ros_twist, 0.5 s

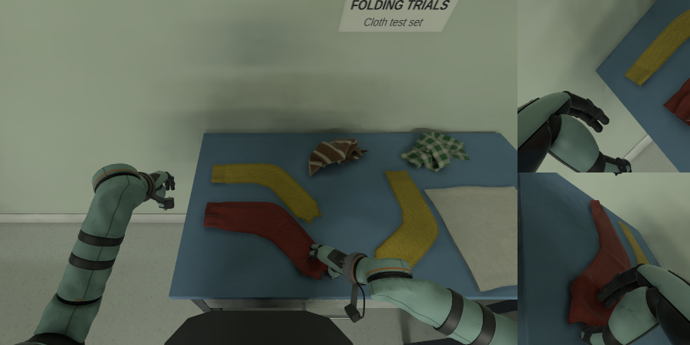R 290 -158 821, 6 4 -100, 78 63 7, 35, tips 13 16 104, 17 63 105, 4 63 105. L 443 242 914, 0 0 -100, -100 0 0, 47, tips 13 -9 105, 18 -69 105, 4 -69 105. Base. Head 0 48. Camera 97 0 1444, 63 0 -78, 0 -100 0

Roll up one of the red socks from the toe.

right_twist: {linear: {x: 0.001, y: 0.001, z: -0.016}, angular: {x: 0.00, y: 0.00, z: 0.00}}
right_gripper: {position: 0.035}
right_thumb: {thumb_x: 0.000, thumb_y: 0.000, thumb_z: 0.000}
right_index: {index_x: 0.000, index_y: 0.000, index_z: 0.000}
right_middle: {middle_x: 0.000, middle_y: 0.000, middle_z: 0.000}
left_twist: {linear: {x: 0.000, y: 0.000, z: 0.000}, angular: {x: 0.00, y: 0.00, z: 0.00}}
left_gripper: {position: 0.047}
left_thumb: {thumb_x: 0.000, thumb_y: 0.000, thumb_z: 0.000}
left_index: {index_x: 0.000, index_y: 0.000, index_z: 0.000}
left_middle: {middle_x: 0.000, middle_y: 0.000, middle_z: 0.000}
cmd_vel: {linear: {x: 0.000, y: 0.000}, angular: {z: 0.000}}
head: {pan: 0.00, tilt: 0.00}
